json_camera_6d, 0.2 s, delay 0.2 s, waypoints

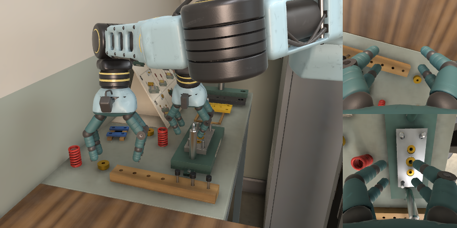R 51 35 863, 6 83 56, 95 12 -28, 43, tips 19 -30 132, 19 29 131, -19 30 131, -19 -30 131. L -111 77 668, 0 98 20, -100 -1 5, 69, tips 19 42 131, 19 -42 131, -19 -43 131, -19 43 131. Base. Camera 1273, -1 -92 -40
{"right": {"position": [0.051, 0.035, 0.863], "rotation": [0.298, -0.549, 0.781, 0.953, 0.117, -0.281], "gripper": 0.043, "thumb": [0.019, -0.030, 0.132], "index": [0.019, 0.029, 0.131], "middle": [-0.019, 0.030, 0.131], "ring": [-0.019, -0.030, 0.131]}, "left": {"position": [-0.111, 0.077, 0.668], "rotation": [-0.047, 0.203, -0.978, -0.999, -0.011, 0.046], "gripper": 0.069, "thumb": [0.019, 0.042, 0.131], "index": [0.019, -0.042, 0.131], "middle": [-0.019, -0.043, 0.131], "ring": [-0.019, 0.043, 0.131]}, "base": [0.000, 0.000, 0.000]}

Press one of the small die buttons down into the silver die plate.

{"right": {"position": [0.047, 0.041, 0.874], "rotation": [0.300, -0.505, 0.809, 0.953, 0.117, -0.281], "gripper": 0.043, "thumb": [0.019, -0.030, 0.132], "index": [0.019, 0.030, 0.131], "middle": [-0.019, 0.030, 0.131], "ring": [-0.019, -0.030, 0.131]}, "left": {"position": [-0.111, 0.077, 0.668], "rotation": [-0.047, 0.203, -0.978, -0.999, -0.012, 0.046], "gripper": 0.069, "thumb": [0.019, 0.042, 0.131], "index": [0.019, -0.043, 0.131], "middle": [-0.019, -0.043, 0.131], "ring": [-0.019, 0.043, 0.131]}, "base": [0.000, 0.000, 0.000]}
